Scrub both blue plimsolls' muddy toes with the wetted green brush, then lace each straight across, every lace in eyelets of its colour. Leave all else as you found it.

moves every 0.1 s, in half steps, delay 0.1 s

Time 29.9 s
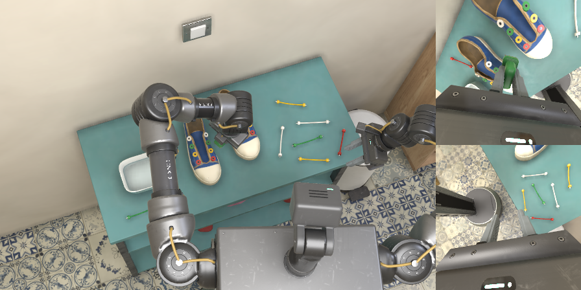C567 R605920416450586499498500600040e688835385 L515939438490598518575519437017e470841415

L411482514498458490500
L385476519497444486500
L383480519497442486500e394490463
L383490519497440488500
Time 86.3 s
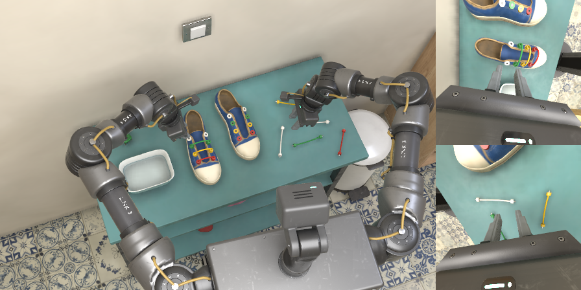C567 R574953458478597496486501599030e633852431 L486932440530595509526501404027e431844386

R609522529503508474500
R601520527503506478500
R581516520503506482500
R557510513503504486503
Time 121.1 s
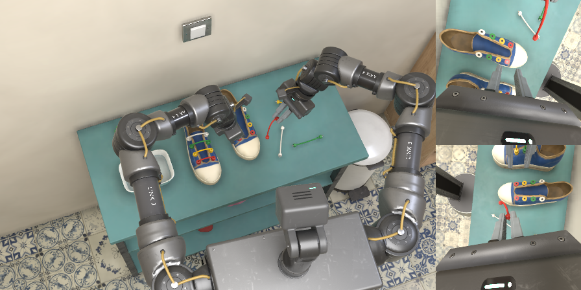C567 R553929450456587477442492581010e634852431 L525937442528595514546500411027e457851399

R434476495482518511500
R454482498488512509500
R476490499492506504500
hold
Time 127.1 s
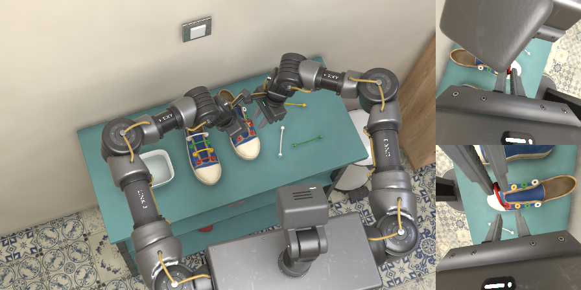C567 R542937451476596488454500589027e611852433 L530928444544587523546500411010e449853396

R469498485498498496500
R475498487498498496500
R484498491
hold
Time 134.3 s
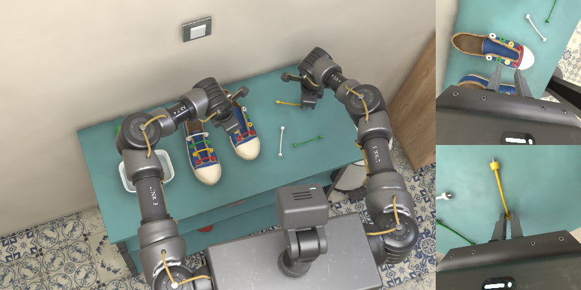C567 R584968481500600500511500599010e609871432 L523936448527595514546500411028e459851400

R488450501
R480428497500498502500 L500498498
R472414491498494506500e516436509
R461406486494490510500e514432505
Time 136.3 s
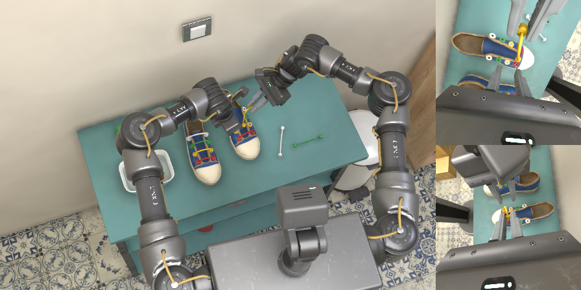C567 R535922455446579471454501589010e620855433 L523936448527595514546500411028e459851400

R500500500
hold
hold
hold
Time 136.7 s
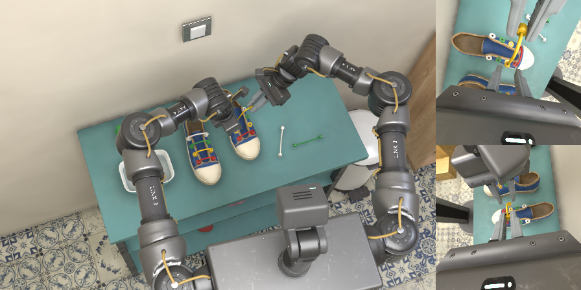C567 R535921455446579472454500589010e620855433 L523936448527595514546500411028e459851400

hold
hold
hold
hold
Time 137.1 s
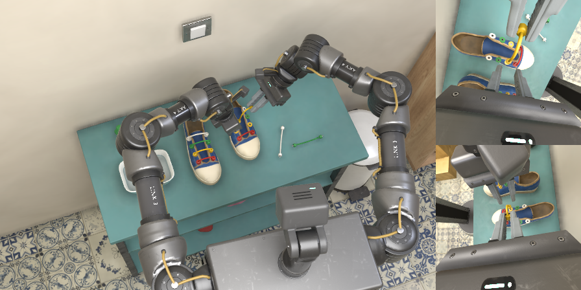C567 R535922455446579472454501589010e620855433 L523936448527595514546500411028e459851400

hold
hold
L510502508498500504497
L521502515498500506500
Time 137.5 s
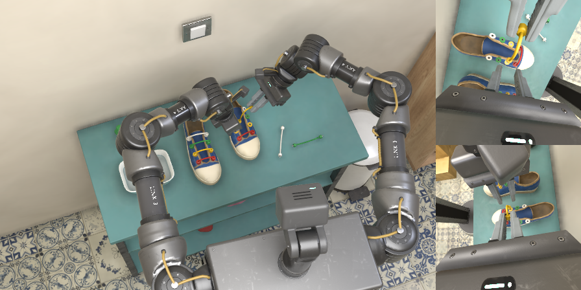C567 R535922455446579472454501589010e620855433 L523936448527595514546500411028e459851400

L527502517498500506500
R502500500500500502500 L523502515498500506495
L514500509
L506500504
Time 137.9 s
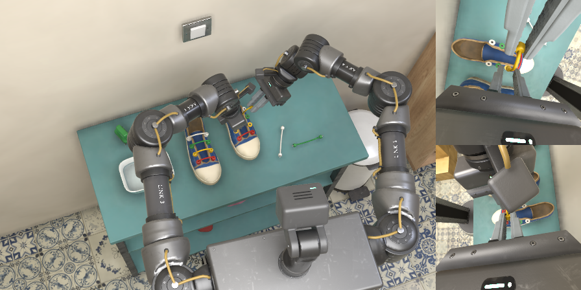C567 R535922455445579472454500589010e620856433 L527937451523596512546500411022e469851402

hold
hold
L500500500500500500478
hold
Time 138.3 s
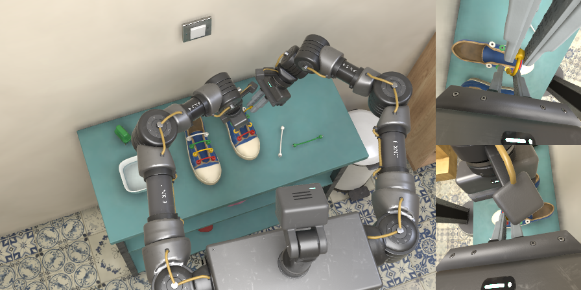C567 R535921455445579472454500589010e620856433 L527937451523597513546501411022e469851402

hold
L500498498
R500510500500500502500e504500500 L500492498502500496500
R500526500498500506500 L500480498505500488500
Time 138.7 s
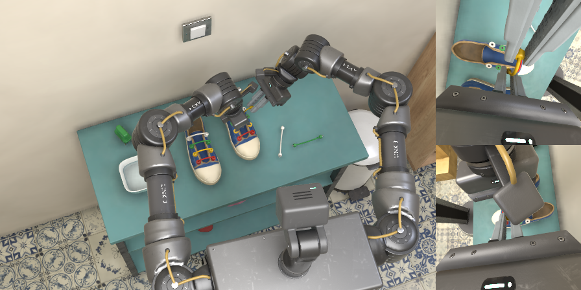C567 R535922455445579472454500589010e620856433 L528937451523597512546501411010e469851402

R500542498496500510500 L500468498511500479500
R500552498495500512500 L500460498513500473500
R498552498495500512500 L502458498513500471500e421502480
R498546500494500510500 L502464498511500475500
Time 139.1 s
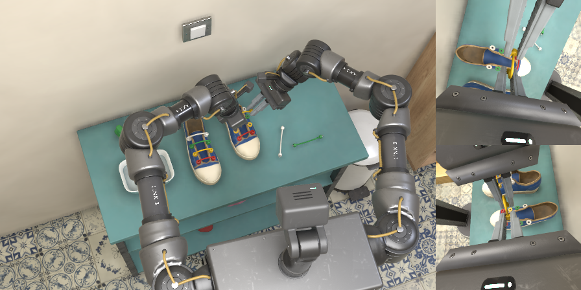C567 R535928455441575470454499589010e621861433 L528932451533592518546501411010e459851400

R500534500496500508510 L500476498507500484500
L500490498
R502506500
hold
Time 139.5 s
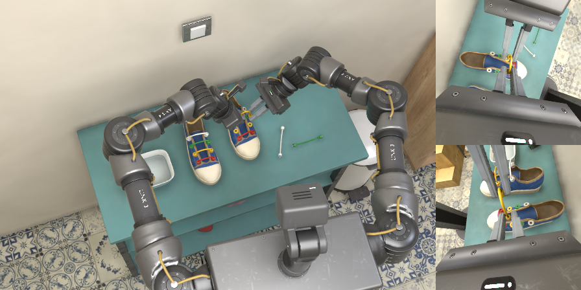C567 R535936455437571468454500589020e621867432 L528926451544587523546500411010e450851397

R502500500502500496500
R502500502505500488500
R504502504511500479503
R508504504515500471500
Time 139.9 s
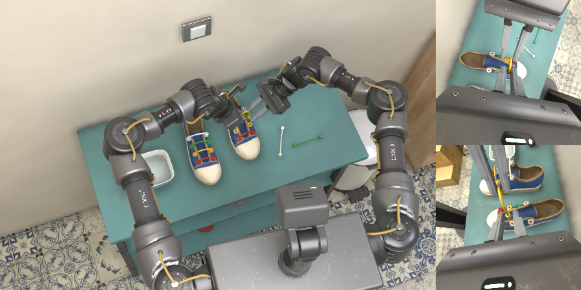C567 R535936455439573469454499589020e621866432 L528926451544587523546500411010e450852397

R510504504517500467500
R510502504517500467500
R510502504517500467504
R512502505517500467500
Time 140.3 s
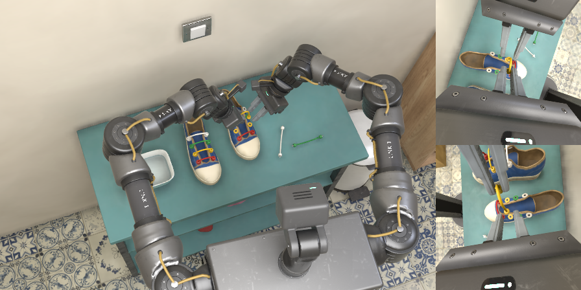C567 R537936456455586477454499589023e615859433 L528926451544587523546500411010e450852397

R510500506515500469500
R508500504513500477500
R504500502507500486500
R504500502504500492500
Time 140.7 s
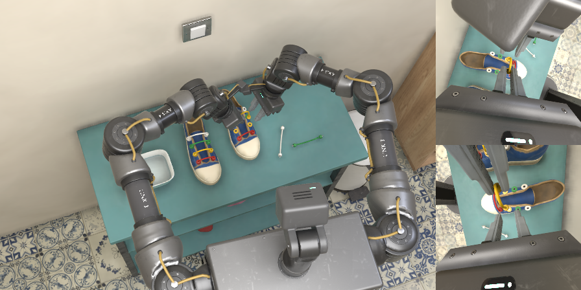C567 R539937457472595486454499589027e608853433 L528926451544587523546500411010e450852397

hold
hold
hold
R488498493500498498497
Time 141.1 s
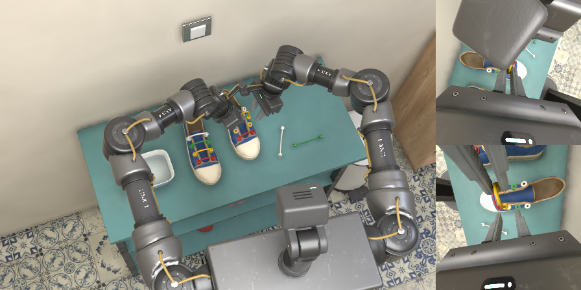C567 R540937457476596488454500589027e606852433 L528926451544587523546500411010e450852397

R477498487500498498495
R473498483500500496500
R477498487
R486498491
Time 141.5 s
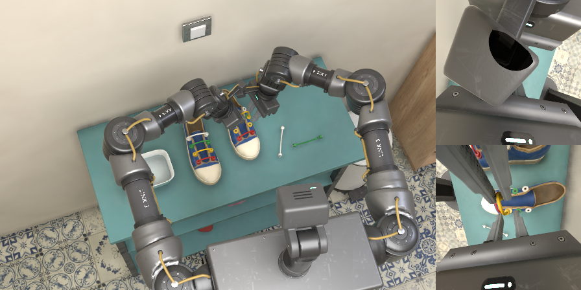C567 R536936455477597488453500588022e603852433 L528926451544587523546500411010e450852397

hold
hold
R500500500
R500500500500500500478
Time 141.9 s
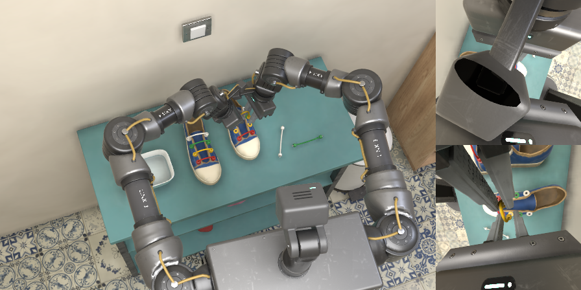C567 R535936454478597488454501589022e601852433 L528926451544587523546500411010e450852397

hold
hold
hold
R502504500502500504500 L498510498502500502500
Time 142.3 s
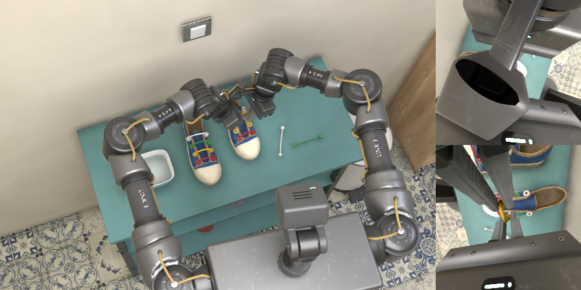C567 R534936454478597488454501589010e601852433 L528926451544587523546500411010e450852397

R506514502503498512500 L494530494506500502500
R510524502503498522500 L490552490510500504500
R514532505505498530500 L488566491512500503500
R516536503505498532500 L490568490512500505500
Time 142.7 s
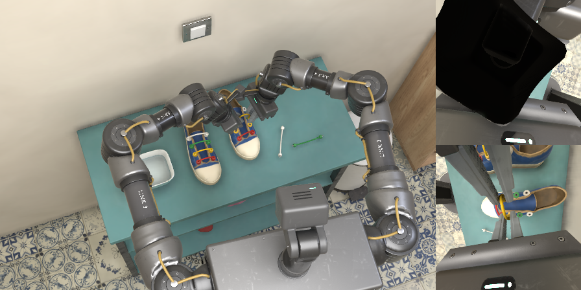C567 R535939454472595489453496588010e607855433 L527932450543587526546503411010e449855396

R514534503505498530500 L490566490512500505500
R508530504505500522500 L494556492510500504500e496530496
R502528502503500512500e524524495 L496544498e502522500
R498520500 L498526502e504518500
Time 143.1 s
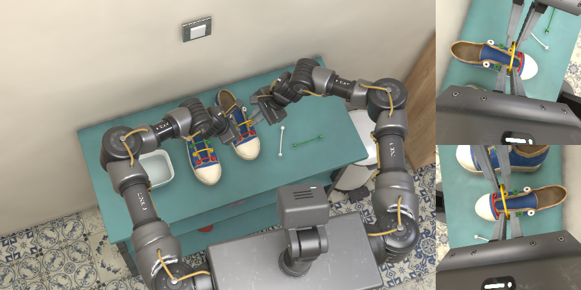C567 R538945455454589492454485587010e621865432 L525944448540586532546512412010e447863395

R496510500 L500512502e506510502
L500504500e502506500
hold
hold
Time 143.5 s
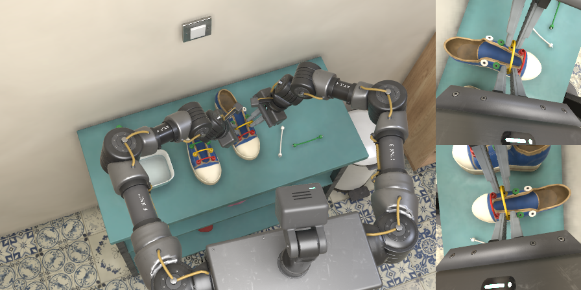C567 R537948455453588492454484587010e621866432 L525948448540585533546512412010e448865395

hold
R500506500502500498500 L500504502498500502500
R500510500 L500510504496500504500
R498514498502500498500 L502514506
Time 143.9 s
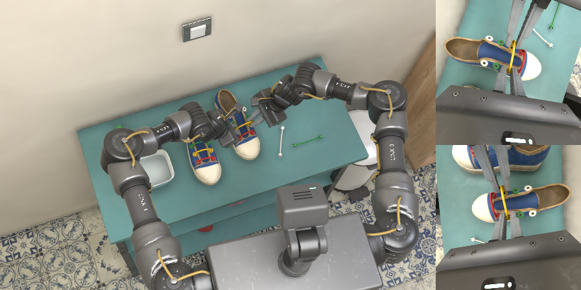C567 R537948455453588492454483587010e621866432 L525948448540586533546512412010e448866395

R498514500 L502516504
R496518500 L502518502
R494522500 L502520504
R494528500 L502528506
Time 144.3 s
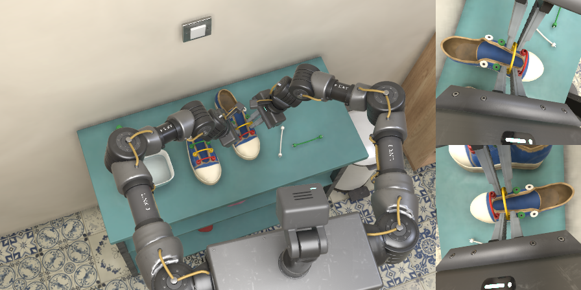C567 R537950455453588493454483587010e620867432 L525950449539586532546512412010e450867396

R494532500 L504532508498500502500
R494532500 L504532506
hold
hold
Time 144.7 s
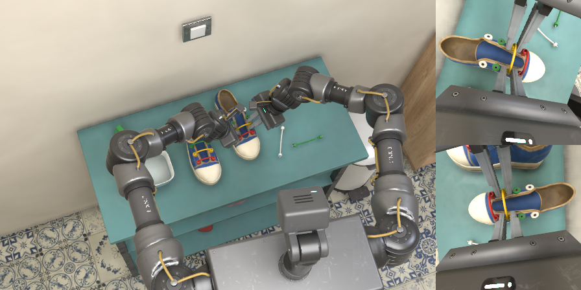C567 R537952455453588494454482587010e620869432 L525952450538586533546513412010e451868396

R498514502500500500500 L502512502498500500500
R502502502500500500510 L500502500500500500510
R502500502500500500505 L500498498500500500505
hold
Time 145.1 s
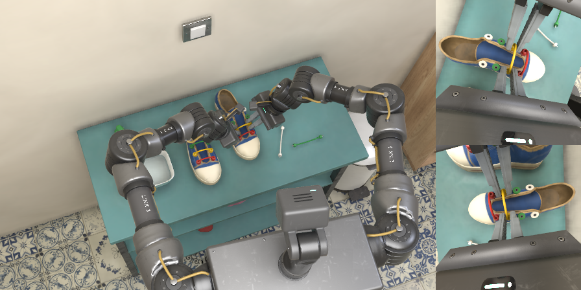C567 R537952455453588494454482587019e621869432 L525952450539586533546513412016e450868396

hold
hold
hold
R502498502 L498498500
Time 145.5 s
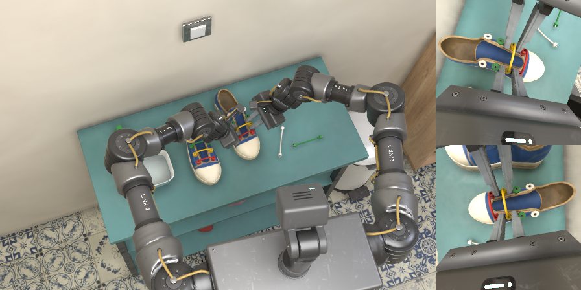C567 R537951455453588494454481587015e621869432 L525951449539586533546513412015e450868396

R512486505 L490488494
R526470509500500500503 L479472487500500500503
R543456512502500496500 L471452487498500502500e474454495
R558456509500502492506 L472440495492500504510
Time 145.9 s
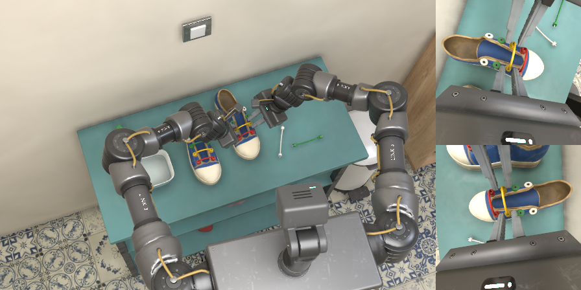C567 R539949457453588494454481587015e623867432 L524949448539586533546513412015e447866395

R582482502499506482500 L483440517480500511500
R604516493499508474504 L495450532471498517503
R618538489501510468500e538482492 L506462536471498517500
R622540486501510468503 L505474528479498513500
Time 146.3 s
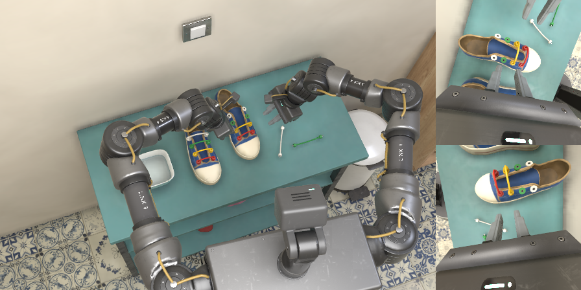C567 R553945457462592496455486588025e631861431 L519938450533591524546506411028e451855397

R617538485501512468500 L501486514488500509500
R613536483501510468503
R611534485501510468500
R604532487503510472500
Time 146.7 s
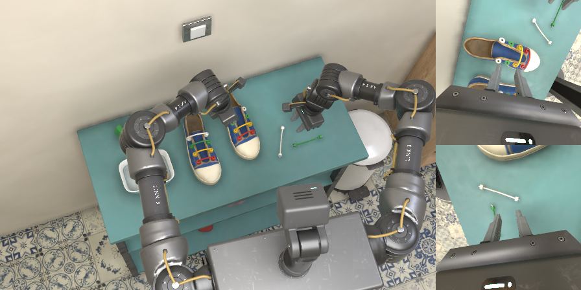C567 R577953455482598498460494592031e638860429 L520934454527595514546500411028e462850400

R586526490503508478500 L502502500
R562520491501506482500
R532510497
hold
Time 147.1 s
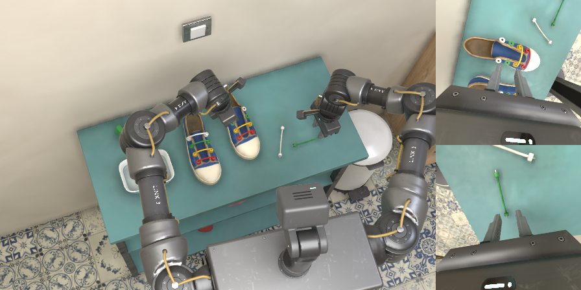C567 R595958452499600500465499594031e643861428 L520935454527595514546500411028e462850400

R500500500
hold
hold
R502516498500500500496
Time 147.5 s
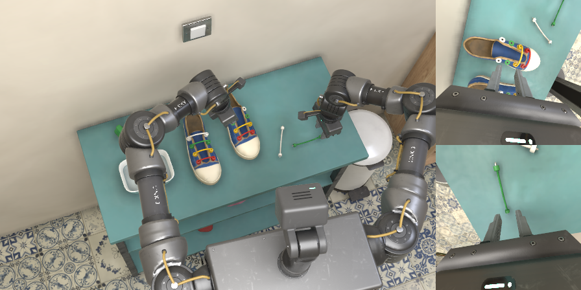C567 R595958452500600500465500594031e643861428 L520935454527595514546500411028e462850400

R506532498500500500494
R508542496e496516500
R506538498e494518500
R502530500
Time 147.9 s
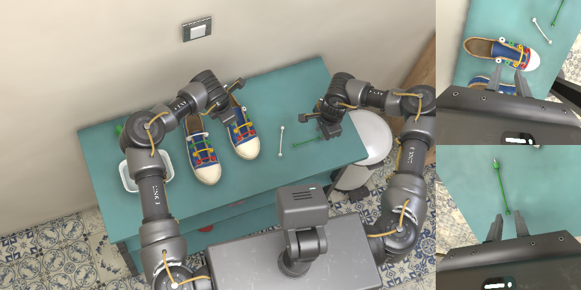C567 R596963452500600500465500594025e643863427 L520935454527595514546500411028e461850400

R502524498
hold
hold
R500500500
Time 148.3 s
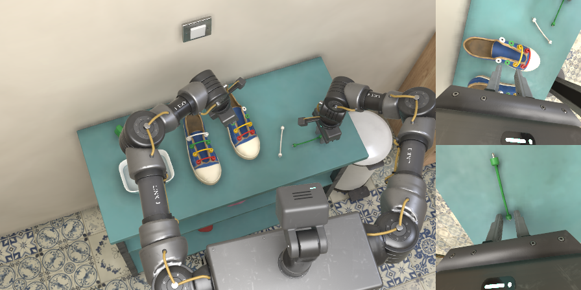C567 R597968452500600500465500594025e642866427 L520935454527595514546500411028e462850400

R500500500500500498475
hold
hold
hold
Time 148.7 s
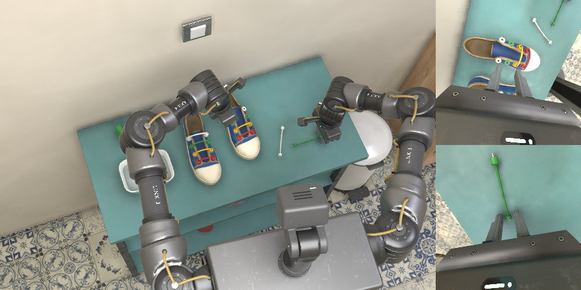C567 R597968452500600500465500594024e642866427 L520935454527595514546500411028e462850400

hold
hold
R496488498
R492470498
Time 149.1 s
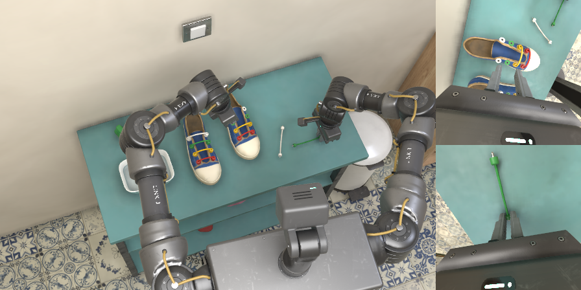C567 R597968452500600500465500594010e642866427 L520935454527595514546500411028e462850400

R486444497500500502500
R478422497498498504500
R466406498496498506500
R450400502494498510500e490440506
